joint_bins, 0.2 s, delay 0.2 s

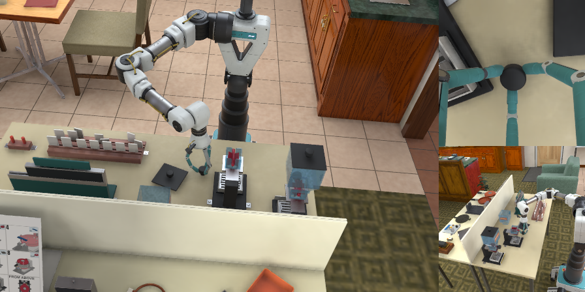R joints 85 41 -88 94 -97 79 15, 563 -92 36, 7 12 -99, -79 -60 -13, 28, tips 0 -18 198, 19 12 199, -18 11 199. Torso joints 293. Camera 1705 33 1357, -70 -4 -71, -12 99 6

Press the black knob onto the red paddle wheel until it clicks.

136 128 123 152 109 136 137 20 128 128 128 128 128 128 128 128 128 128
